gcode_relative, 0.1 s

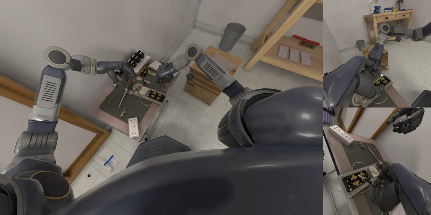R 481 -151 572, 11 11 -99, 18 98 13, 1, tips 18 35 106, 20 56 108, 7 45 63, -10 43 56, -22 42 51. L 434 20 694, -40 -41 -82, -46 86 -20, 26, tips 15 -26 125, 23 -67 126, 6 -67 125, -10 -40 66, -21 -39 60. Camera 92 -19 1083, 42 -14 -90, -31 -95 0

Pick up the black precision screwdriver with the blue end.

T1 G91 G1 X-10.3 Y16.4 Z4.7 A0.6 B-6.4 C5.7 S0.3
T2 G91 G1 X0.0 Y0.0 Z0.0 A0.0 B0.0 C0.0 S26.3
